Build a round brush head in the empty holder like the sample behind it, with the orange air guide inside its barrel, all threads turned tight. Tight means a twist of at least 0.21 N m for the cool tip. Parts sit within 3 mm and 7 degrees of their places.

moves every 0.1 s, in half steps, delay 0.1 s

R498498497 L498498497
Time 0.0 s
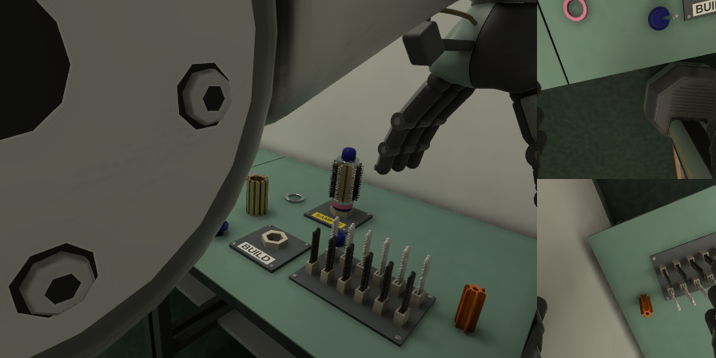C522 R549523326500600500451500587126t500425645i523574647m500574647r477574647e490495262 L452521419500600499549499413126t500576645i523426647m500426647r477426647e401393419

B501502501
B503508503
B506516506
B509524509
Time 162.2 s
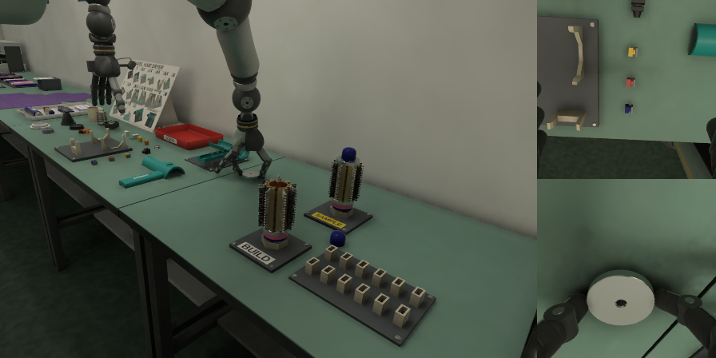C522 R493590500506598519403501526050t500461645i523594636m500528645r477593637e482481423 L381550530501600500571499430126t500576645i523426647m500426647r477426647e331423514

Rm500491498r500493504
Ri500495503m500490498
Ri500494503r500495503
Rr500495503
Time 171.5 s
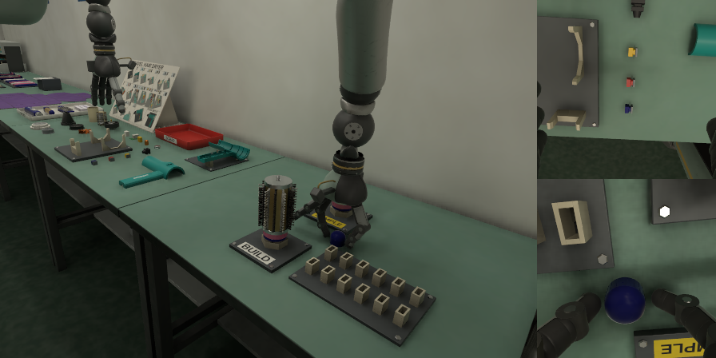C522 R544590412500600500428500570037t500471645i523603629m500526647r477603629e526469358 L381550530501600500571499430126t500576645i523426647m500426647r477426647e331423514

Rt500505500m500495500
Rt500505500m500495500
Rt500505500m500495500
Rt500501500m500496499r500499501
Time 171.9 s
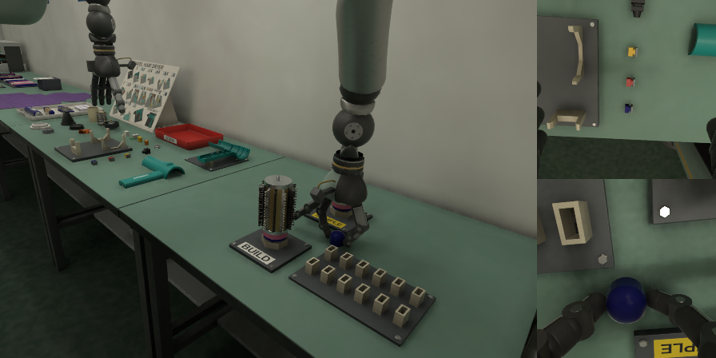C522 R544590412500600500428500570028t500476645i523603629m500522647r477603629e526469358 L381550530501600500571499430126t500576645i523426647m500426647r477426647e331423514

Rt500504499i500498501m500491497r500497503
Rt500507497i500495505m500487495r500494505
Rt500508497i500494505m500487495r500494505
Rt500510497i500494505m500486496r500494505
Ri500494505r500494505
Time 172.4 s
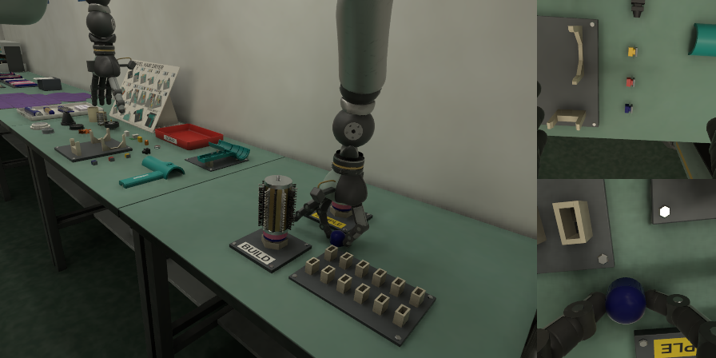C522 R544590412500600500428500570026t500477645i523598633m500520646r477598633e526469358 L381550530501600500571499430126t500576645i523426647m500426647r477426647e331423514

Ri500494505r500494505
R499482498i500493505r500493505
R499458498
R499438498
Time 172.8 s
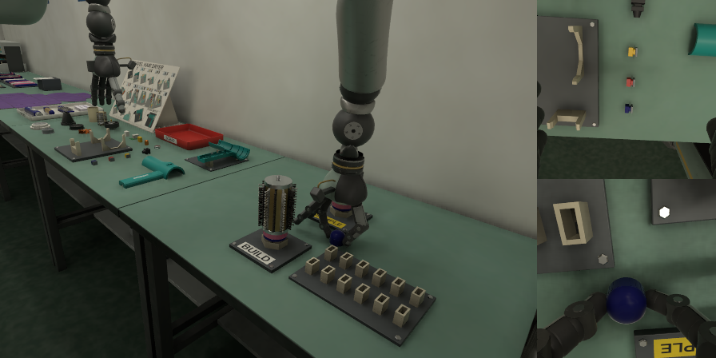C522 R544586412500600500428500570026t500477645i523588640m500521647r477590639e526467357 L381550530500600500571499430126t500576645i523426647m500426647r477426647e331423514

R499432496t500508498m500486495r500497502
R498430499
R500430500e506462490
R499432498e506464490
